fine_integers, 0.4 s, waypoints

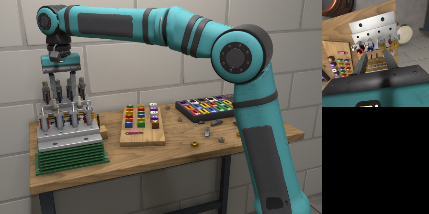R 661 401 216, 0 0 -100, 15 99 0, 46. Base. Camera -335 613 531, 82 -46 -35, -49 -87 0
66091,40104,21578,-2338,-31296,41,4647,0,0,0

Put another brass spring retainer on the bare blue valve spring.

60234,25686,20610,-2339,-31294,58,4647,-11,14,0
